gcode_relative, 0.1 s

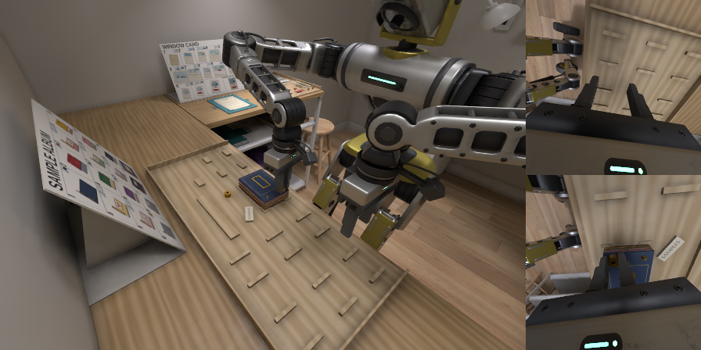R 369 -53 55, 0 0 -100, 98 19 0, 18. L 376 175 115, 0 0 -100, 100 3 0, 50. Base. Camera 726 324 472, -49 -64 -59, -80 60 2

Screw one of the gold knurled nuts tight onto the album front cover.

T1 G91 G1 X0.0 Y0.0 Z0.0 A0.0 B0.0 C0.0 S8.6
